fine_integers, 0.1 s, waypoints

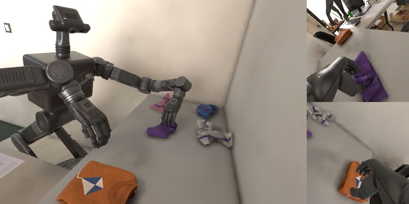R 478 -230 963, 0 0 -100, 100 8 0, 50, tips 15 14 124, 21 79 125, 4 79 125, -12 79 122, -28 81 110. L 572 201 851, 1 0 -100, 12 99 0, 38, tips 15 -20 125, 21 -73 125, 4 -73 125, -12 -74 122, -28 -76 109. Base. Camera 827 -562 1304, -38 83 -40, 89 45 9
47798,-23010,96286,-21270,-23081,14,4969,1531,1442,12444,2107,7911,12521,382,7912,12515,-1247,7928,12184,-2787,8146,10958,57196,20122,85145,1925,31291,-8,3847,1472,-1996,12460,2080,-7348,12545,380,-7336,12549,-1246,-7411,12160,-2772,-7587,10941,0,0,0

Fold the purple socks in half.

47775,-23006,96213,-21398,-22942,-32,4962,1498,1381,12462,2103,7913,12523,386,7872,12513,-1241,7875,12189,-2781,8165,10955,57017,20031,86945,1804,31388,9,4152,1470,-1773,12460,2076,-7353,12542,380,-7436,12549,-1244,-7455,12159,-2770,-7668,10941,-25,0,-1
